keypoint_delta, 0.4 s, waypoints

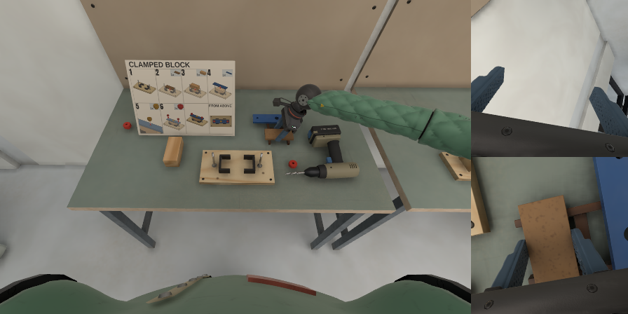R 182 702 622, -37 93 1, 1 -1 100, 54. L -740 97 420, -23 75 62, -75 27 -60, 110. Base. Head 0 54. Camera 1514, 0 82 58, 100 0 0

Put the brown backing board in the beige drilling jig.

R500461499500500505500500496 L519550513481473526478459523 B500500500 E500500
